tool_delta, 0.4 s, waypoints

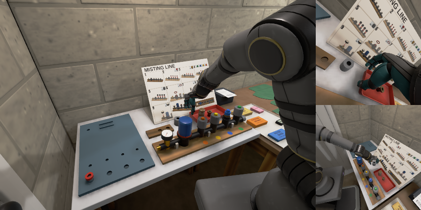R 144 366 588, 0 100 1, -20 -1 98, 44, tips 13 11 105, 20 68 105, 5 68 106. Camera 1283, -1 50 87, 100 3 0

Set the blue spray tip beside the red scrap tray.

R406453456501500500491t500503500i500497500m500496499
